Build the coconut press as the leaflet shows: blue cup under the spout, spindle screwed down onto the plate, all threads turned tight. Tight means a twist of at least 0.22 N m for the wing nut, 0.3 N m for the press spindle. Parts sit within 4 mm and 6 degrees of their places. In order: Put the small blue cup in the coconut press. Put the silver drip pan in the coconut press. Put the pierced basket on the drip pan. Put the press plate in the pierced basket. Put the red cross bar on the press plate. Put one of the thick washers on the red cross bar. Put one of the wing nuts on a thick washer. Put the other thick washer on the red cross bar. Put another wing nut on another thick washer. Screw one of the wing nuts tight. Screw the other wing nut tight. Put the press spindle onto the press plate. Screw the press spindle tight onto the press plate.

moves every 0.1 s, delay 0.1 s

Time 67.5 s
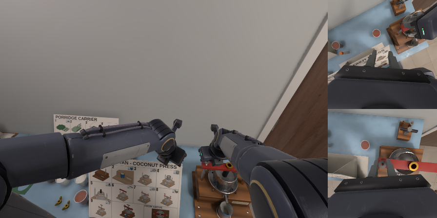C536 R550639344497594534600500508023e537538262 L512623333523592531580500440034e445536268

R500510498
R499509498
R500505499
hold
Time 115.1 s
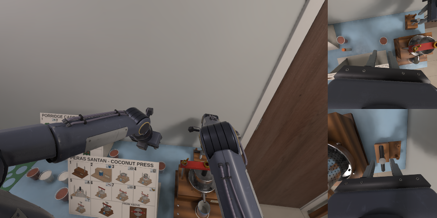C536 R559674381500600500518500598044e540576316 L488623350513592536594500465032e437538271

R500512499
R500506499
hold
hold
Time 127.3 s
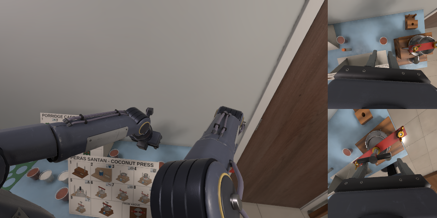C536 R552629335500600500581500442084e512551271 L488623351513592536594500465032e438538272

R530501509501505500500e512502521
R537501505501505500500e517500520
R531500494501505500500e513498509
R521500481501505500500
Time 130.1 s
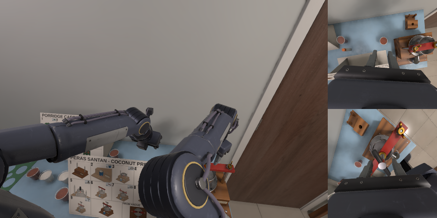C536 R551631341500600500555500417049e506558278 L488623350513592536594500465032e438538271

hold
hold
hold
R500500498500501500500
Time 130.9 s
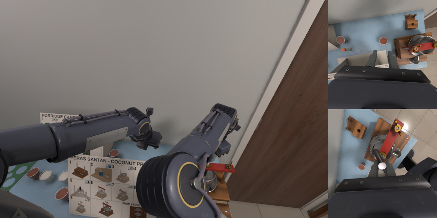C536 R551631341500600500538500408021e505559278 L488623350513592536594500465032e437538271

R500499498500529500500e489514507
R500499498500525500500
R500499498500520500500
R500499498500515500500
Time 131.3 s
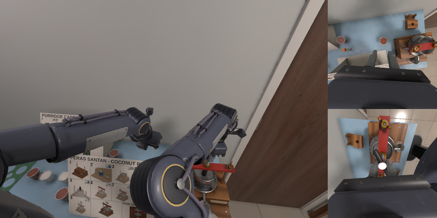C536 R551631341500600500500500400022e500564281 L488623350513592536594500465032e437538271

R500499498500509500500
hold
hold
hold
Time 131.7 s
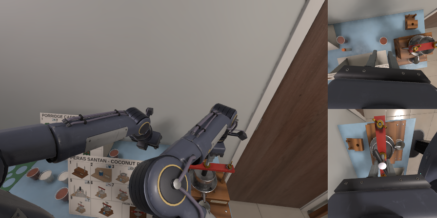C536 R551631341500600500491500400022e499566281 L488623350513592536594500465032e437538271

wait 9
R500499499500500500500
hold
hold
hold
hold
hold
hold
hold
R500499499500500500521
hold
hold
hold
hold
R501500499
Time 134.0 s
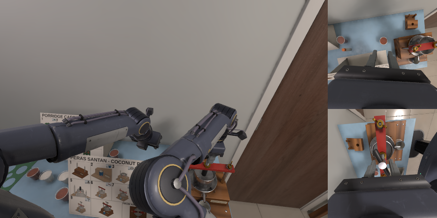C536 R550631341500600500491500400038e500566282 L488623350513592536594500465032e438538271

R501498499
R501489498500502500500
R501478498
R501469498
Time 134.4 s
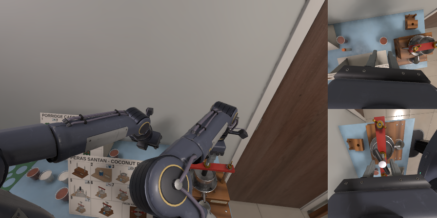C536 R551628341500600500490500401043e500565281 L488623350513592536594500465032e438538271

R503466499501498500500
R513472501504493499500e510489495
R526483504508486497500e511489497
R541494508512478494500
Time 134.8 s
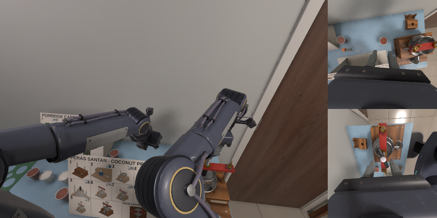C536 R554615341501600504497504400043e504560278 L488623350513592536594500465032e438538271

R552502510514472491500
R558508510513469488500
R564510512511466485500e537480503
R565511512507466483500e543483509
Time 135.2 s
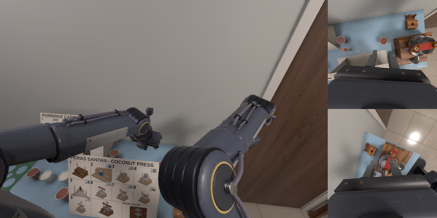C536 R577617346509596525540520410043e514552277 L488623351513592536594500465032e437538272

R565511512504466482500e549485511
R558509511501470484500e546490512
R551508509499474485500
R536505507499482489500
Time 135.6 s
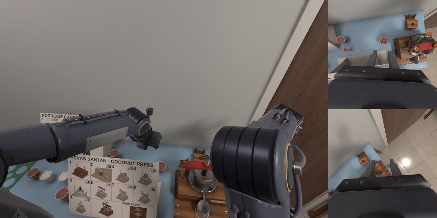C536 R603621352517592535579509440043e533546281 L488623351513592536594500465032e437538271

R523503504499488493500
R510501501
R502500500500499499500
hold
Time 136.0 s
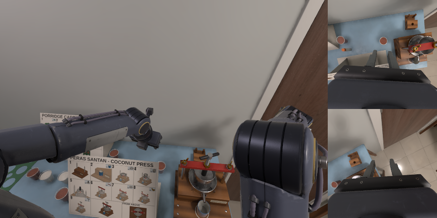C536 R611623353519591536588501453043e543545284 L488623350513592536594500465032e437538271

hold
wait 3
R499500498
hold
hold
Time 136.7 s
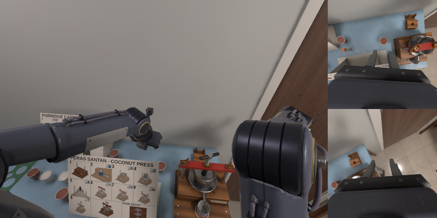C536 R611623353519591537588500452043e543545284 L488623350513592536594500465032e437538271

hold
hold
hold
hold
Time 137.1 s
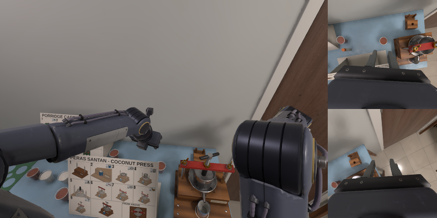C536 R611623353519591537588500452043e543545284 L488623350513592536594500465032e437538271

hold
hold
hold
hold
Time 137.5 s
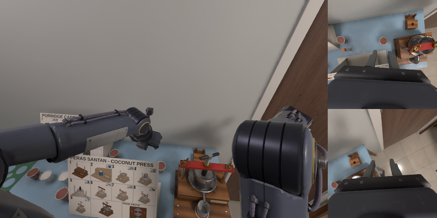C536 R611623353519591537588500452043e543545284 L488623350513592536594500465032e437538271

done
